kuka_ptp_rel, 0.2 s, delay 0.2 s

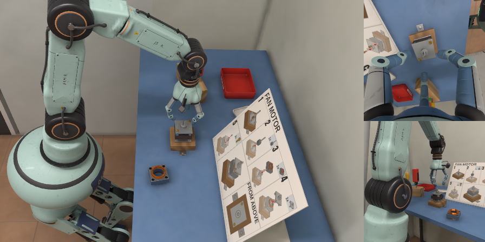R joints -20 -4 118 -4 56 -123, 328 117 147, -1 0 -100, -82 58 1, 62, tips 0 -39 147, 34 20 146, -34 19 147. Torso joints 198. Base. Camera 356 -683 998, -3 67 -74, 99 12 7

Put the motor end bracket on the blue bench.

PTP_REL {A1 0.02, A2 0.58, A3 0.71, A4 -0.06, A5 -1.28, A6 0.09}
GRIP(34.4)
SET_thumb({thumb_x 0.0, thumb_y 3.6, thumb_z 0.1})
SET_index({index_x -3.1, index_y -1.8, index_z 0.1})
SET_middle({middle_x 2.2, middle_y -0.7, middle_z 0.1})
